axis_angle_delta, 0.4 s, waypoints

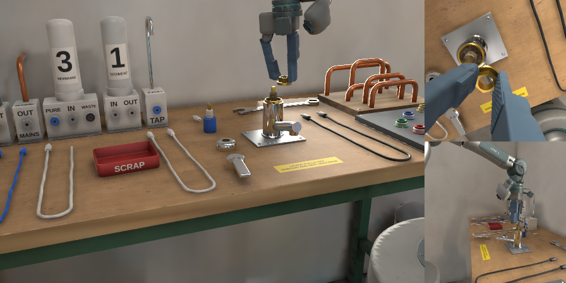R 505 131 160, -4 -6 -100, -56 -82 8, 23. Camera -399 479 360, 92 -16 -35, -19 -98 -3

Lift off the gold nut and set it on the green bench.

position: -7.4 -6.0 -7.3; rotation: -0.01 0.01 -1.00 13.6; gripper: 0.1
